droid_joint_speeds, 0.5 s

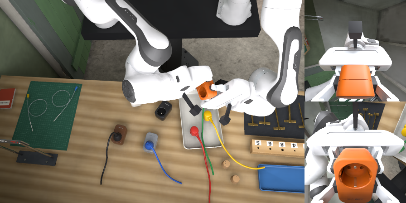R joints 7 45 32 70 43 67 2, 655 137 286, -34 81 -47, 0 -50 -87, 50. L joints -5 38 5 103 107 111 -47, 683 156 274, 0 -86 50, 0 50 86, 49. Camera 1069 50 1083, -39 -10 -92, -4 100 -9

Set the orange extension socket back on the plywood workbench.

[0.00, 0.00, 0.00, 0.00, 0.00, 0.00, 0.00, 0.50, 0.00, 0.00, 0.00, 0.00, 0.00, 0.00, 0.00, 0.05]
